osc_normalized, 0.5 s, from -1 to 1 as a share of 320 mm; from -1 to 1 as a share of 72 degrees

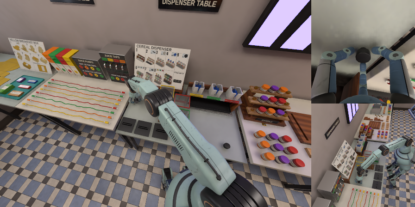R 628 338 -15, 15 3 -99, 30 95 8, 47, tips 0 -32 147, 28 16 146, -27 15 147. Base. Camera 45 205 721, 58 -4 -81, -7 -100 0

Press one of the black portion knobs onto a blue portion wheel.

[-0.002, 0.001, -0.007, -0.007, 0.000, 0.000, 0.72, 0.000, 0.028, 0.000, -0.020, -0.010, 0.000, 0.025, -0.015, 0.000, 0.000, 0.000, 0.000]
